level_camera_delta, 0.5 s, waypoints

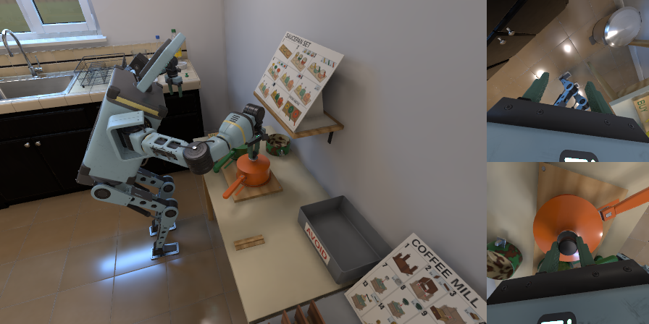R 41 687 943, 1 100 -1, -71 0 -71, 32. L -461 667 1608, -1 100 0, 86 1 -50, 70. Base. Camera 1602, -1 62 79, 100 1 0

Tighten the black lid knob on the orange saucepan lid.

R500509501501569500492 L501500500 B500500500
